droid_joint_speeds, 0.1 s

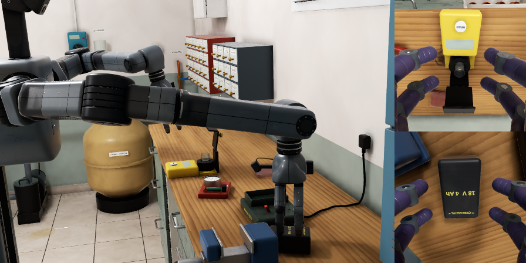R joints 100 53 -117 56 -74 78 113, 722 -455 79, 0 0 -100, 39 92 0, 82, tips 22 -50 176, 22 51 176, -22 51 176, -22 -51 176. L joints 113 75 -105 140 88 -84 -28, 519 230 199, 22 -1 -97, 4 100 0, 59, tips 22 39 176, 22 -39 176, -22 -39 176, -22 40 176. Torso joints 649. Camera 322 -1485 578, 16 96 -23, 98 -18 -5

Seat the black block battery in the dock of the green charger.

[-0.15, -0.03, 0.01, -0.03, 0.01, -0.13, 0.00, 0.60, 0.000, 0.087, -0.020, 0.000, -0.125, -0.020, 0.000, -0.125, -0.020, 0.000, 0.125, -0.020, 0.00, 0.00, 0.00, 0.00, 0.00, 0.00, 0.00, 0.61, 0.000, 0.000, 0.000, 0.000, 0.000, 0.000, 0.000, 0.000, 0.000, 0.000, 0.000, 0.000, 0.000]
